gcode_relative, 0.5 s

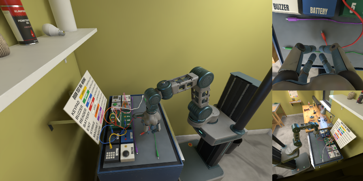R 573 81 1036, -1 0 -100, -76 -65 1, 20, tips 0 -20 158, 20 0 158, 0 20 158, -20 0 157. Base. Camera 771 561 1676, -19 -81 -55, -97 23 -1

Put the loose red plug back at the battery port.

G91 G1 X9.1 Y-9.7 Z2.8 A0.4 B-0.3 C20.6 S19.8
